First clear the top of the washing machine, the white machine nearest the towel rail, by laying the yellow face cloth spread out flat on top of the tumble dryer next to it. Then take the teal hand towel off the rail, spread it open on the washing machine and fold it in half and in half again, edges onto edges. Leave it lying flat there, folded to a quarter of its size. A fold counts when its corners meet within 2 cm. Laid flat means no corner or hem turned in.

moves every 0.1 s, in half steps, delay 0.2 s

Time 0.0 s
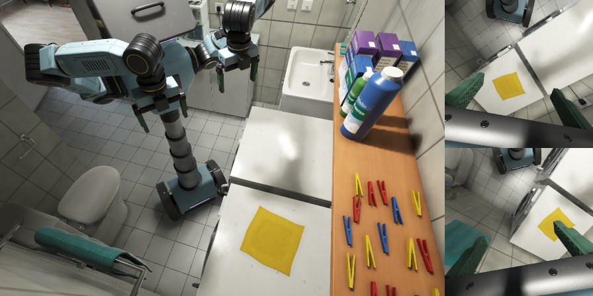C553 R460619367501600500588500548110e388580382 L514618407500600500588500547110e534581477

hold
L498500499
L496504495499498504500
L489508488498494511500
L483514479496490517500
L474518470493488524500
L466520462493484532500
L461520454493478539500e515520481
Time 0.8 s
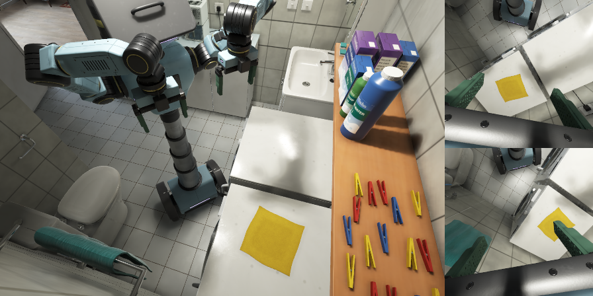C553 R460619367501600500588500548110e388580382 L511621404491600498585509551110e536583475

L457520446495470545500
L454516437496464551500
L457510429496458558500
L462504421502452564500
L473498413507446571500e526546477
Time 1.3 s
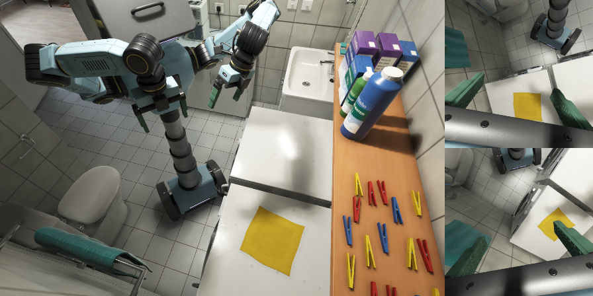C553 R460619367501600500588500548110e388580382 L500625391458590487563539567110e540589470

L487496403511438576500e525548478
L508496396518432580500
L535500393522428584500
L566512387529422588500
L592528388535418590500
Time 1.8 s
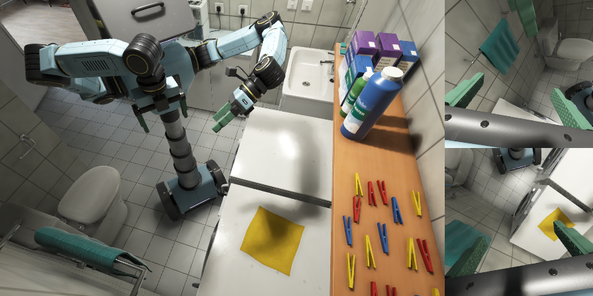C553 R460619367501600500588500548110e388580382 L496625364423546455477546586110e549605462

L612540395538418592500
L622550404537418594500
L623556417536420595500
L618560431536424595500
L606564445535428594500
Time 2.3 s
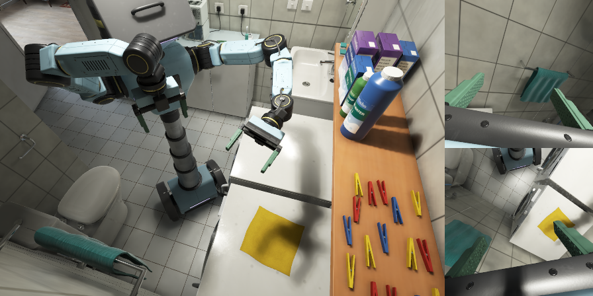C553 R460619367501600500588500548110e388580382 L523634336452511413415468543110e554623457

L593578460535430594500
L579596477536432593500e496554478
L564612495540436591500e495556482
L547630513544440588500e494556481
L527634528545444582500e492550487
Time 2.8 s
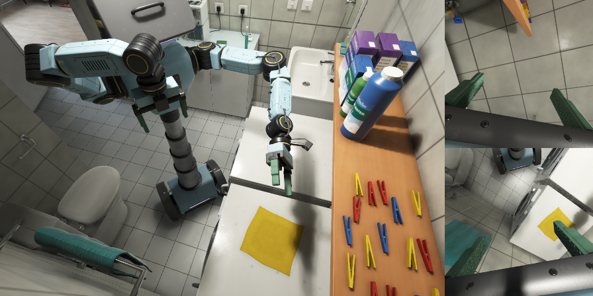C553 R460619367501600500588500548110e388580382 L549656324502524403470408476110e553637451

L512632540547448576500e490546483
L503624548546452571500e490542483
L501614552546456563500e487540484
L505598552543460557500e484542484
L506582548539468549500e483536483
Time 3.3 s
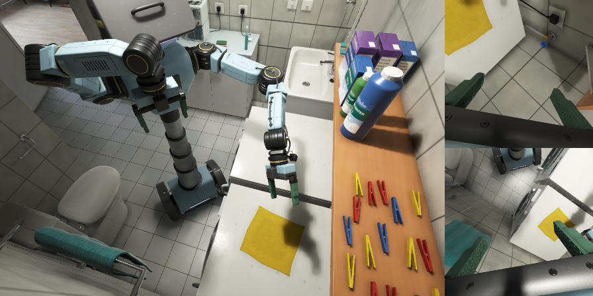C553 R460619367501600500588500548110e388581382 L554691334511569428554435446110e550650447

L503564541533476540500e483528486
L501550534526482533500
L497540529521486529500
L495532525516490526500
L492524522512492521500
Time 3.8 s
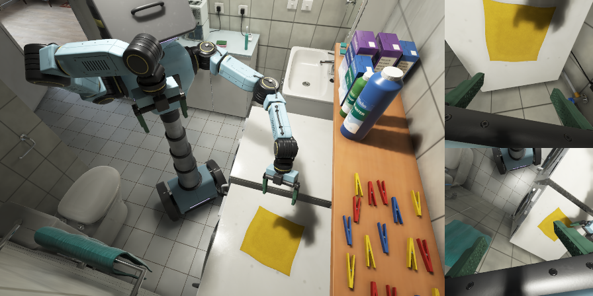C553 R460619366501600500588500548110e388580382 L554710345493589454584481450110e546657444

L494518515509494516500
L496512509506496512500
L497506505
hold
hold
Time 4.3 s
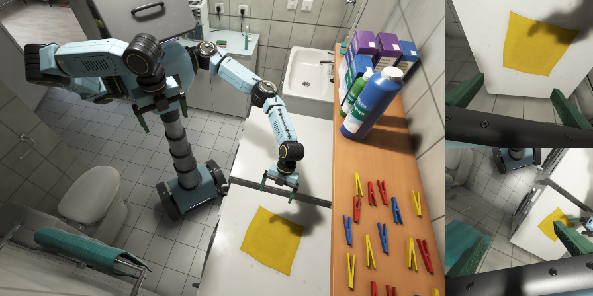C553 R460619367501600500588500548110e388580382 L553715350481590462589499454110e545659443

hold
R500504500 L500504500
R500514500e500514500 L500514500e500516500
R500526500e500528500 L500526500e500530500
R500536500e500538500 L500538500e500540500
R500544500e498540499 L501544498e498542499
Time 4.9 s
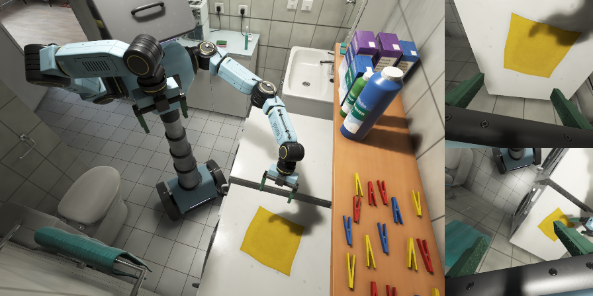C553 R460621367501600500588500548110e388583382 L553717350481591462589500454110e545662443

R500550500e497542498 L500550500e498546499
R500548500e499542497 L500548500e498544499
R500542500e500542500 L500542500e500540500
R500540500e500542500 L500540500e500540500
R500542500e500542500 L500540500e500542500
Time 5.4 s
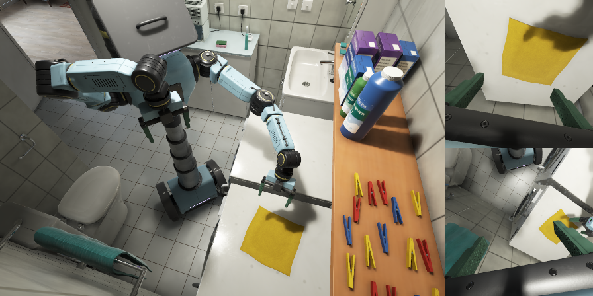C553 R460633367501600500588500548110e388594381 L553730350481591462589500454110e544674442

R500538500e500540500 L500538500e500540500
R500540500e500540500 L500540500e500540500
R500538500e500540500 L500538500e500538500
R500540500e500540500 L502540501e500540500
R500536500e501538503 L500536500e500538500
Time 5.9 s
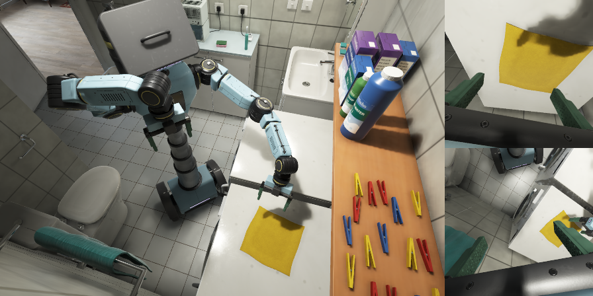C553 R460645367501600500588500548110e388606381 L553741350481591462589500454110e544685442

R500538500e501540503 L500538500e500540500
R500542500e500542500 L500542500e500542500
R500544500e498542499 L500544500e500542500
R500540500e500540500 L500540500e500540500
R500538500e500540500 L500538500e500540500
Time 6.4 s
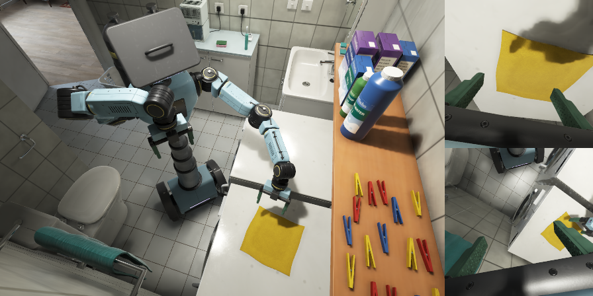C553 R460656367501600500588500548110e388617381 L553752350481591462589500454110e544696443

R500538500e500540500 L500538500e500538500
R500536500e502538501 L500536500e500536500
R500526500e502536504 L500526500e502532501
R500514500e502524504 L500516500e502522501
hold
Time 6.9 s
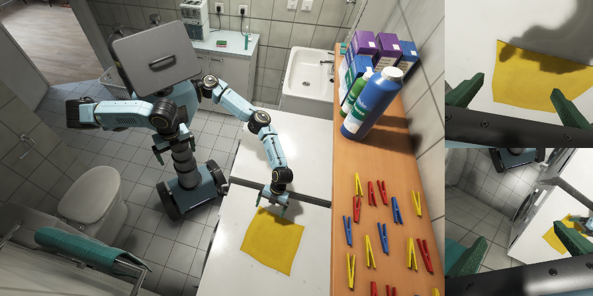C553 R460666367500600500588500548110e388627382 L553762350481591462589500454110e545707443

hold
hold
hold
hold
R500502500 L500502500500500500460
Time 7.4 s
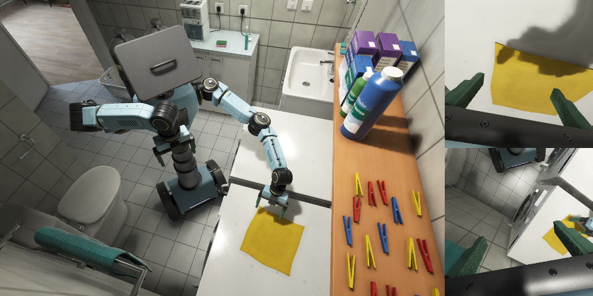C553 R460667367501600500588500548110e388628382 L553763350481591462589500454110e545707443

L500506500500500500460
L498510499500500500460
L499512497500500500470
L499512497
L501512498
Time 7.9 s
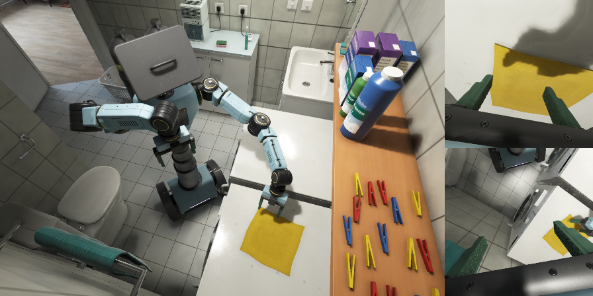C553 R460667367501600500588500548110e388628382 L553764350481591462589500454069e544708442

L501512498
L499512497
L498512499
L498512499
L499512497
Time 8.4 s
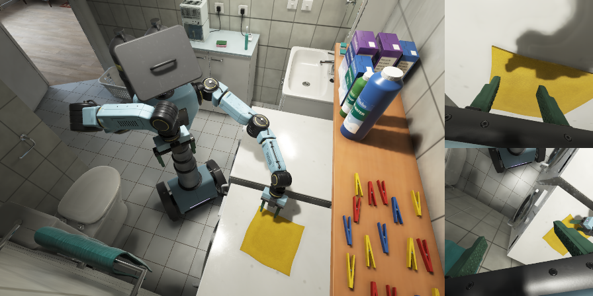C553 R460667367501600500588500548110e388628382 L553768349481591462589500454060e543710441

L499512497
L501512498
L501510498
L500510500
L500510500
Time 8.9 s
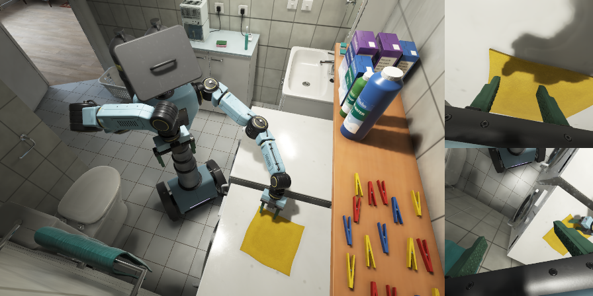C553 R460667367501600500588500548110e388628382 L553771348481591462589500454060e541711440

L500510500
L500510500
L500512500
L500512500
L500510500
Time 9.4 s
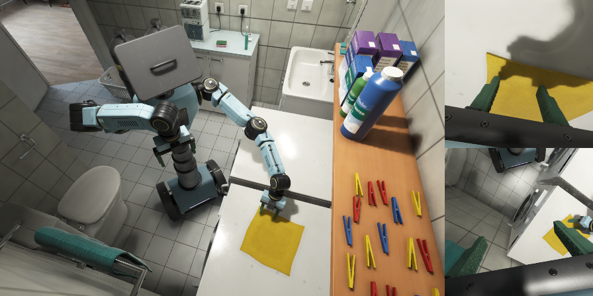C553 R460667367501600500588500548110e388628382 L553773348481591462589500454060e540712439

L500510500
L500510500
L500512500
L500500500
hold
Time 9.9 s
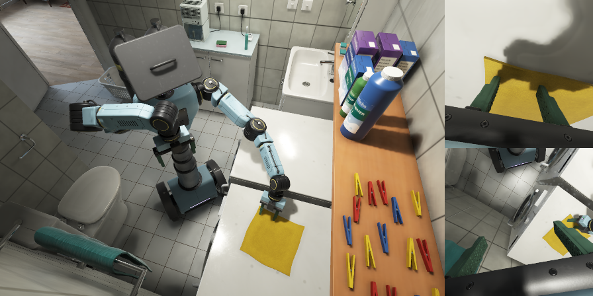C553 R460667367501600500588500548110e388628382 L553775348481590462589500454060e540713439

hold
hold
hold
hold
L500504500
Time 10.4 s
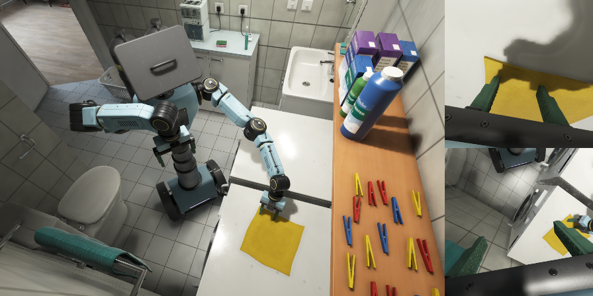C553 R460667367501600500588500548110e388628382 L553775348481591462589500454060e540713439

L500504500502500501490
L500504500502500501490
L500504500500500500490
L499504502500500500490
L499504502500500500490
L499504502500502500490
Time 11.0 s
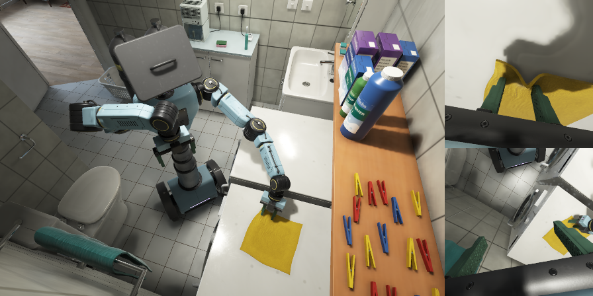C553 R460667367501600500588500548110e388628382 L553775348480591462589500454041e540713439

L500504500500502500490
L500504500502500501490
L500504500503500499490
L500504500501500498490
L499504502500500500493
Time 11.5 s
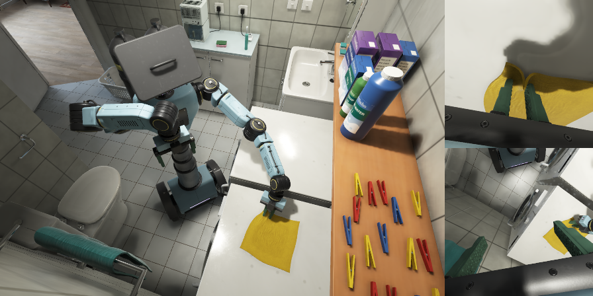C553 R460667367501600500588500548110e388628382 L553775348480591463589500454014e539713438

L499506502500500500494
hold
hold
hold
L500504500502500501490
hold
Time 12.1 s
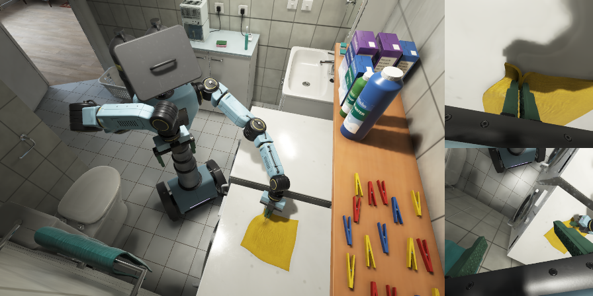C553 R460667367501600500588500548110e388628382 L553775348481591462589500454005e540713439

hold
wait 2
L500494500
L500482500
L500470500498500499500
L499464504498502499500
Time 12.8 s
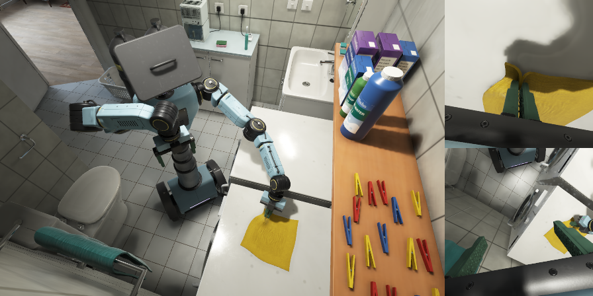C553 R460667367501600500588500548110e388628382 L553774348480591463589500454004e540712439

L496470519502506497500
L488480538505510496500
L480486564508512496500
L474490587508512496500e552492580
L471492602508512496500
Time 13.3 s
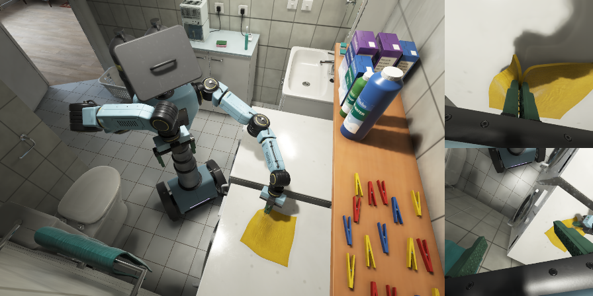C553 R460667366501600500588500548110e388628382 L551767354481592466586499450004e548710448

L473494606508512498500
L481496601508514498500
L491498594509514497500
L507500585510516492500
L525502580512520489500
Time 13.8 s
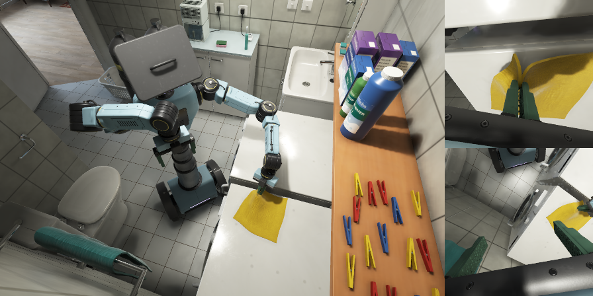C553 R460667367501600500588500548110e388628382 L545765381482595474580499440004e559708471

L545502580514522487500
L561504584514522487500
L569504587514522487500e510476553
L571504588514522487500
L566502587514520487500
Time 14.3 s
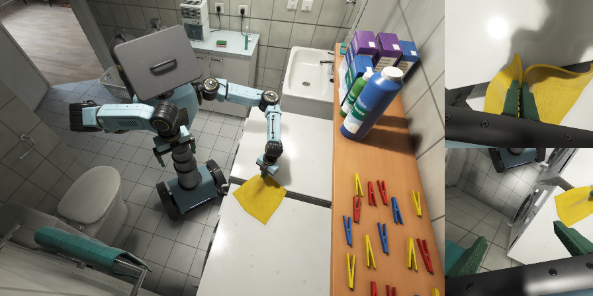C553 R460667367501600500588500548110e388628382 L553766401488598486569498428004e561705483

L561504588511518488500
L552504590507514493500
L547504593503510495500
L545506597502508497500
L542506597502508497500
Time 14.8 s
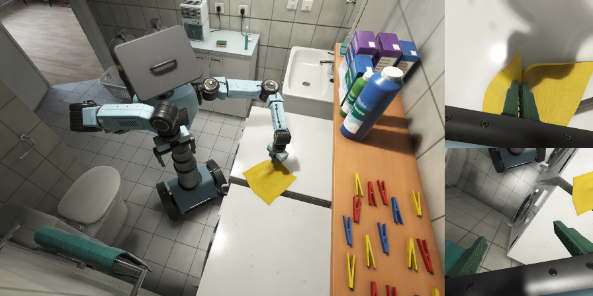C553 R460667367501600500588500548110e388628382 L572767428497600497555500417004e561698504

L538508597504508498500
L536508595504506498500
L534508589501506498500
L530508579501508498500
L524508570502506497500
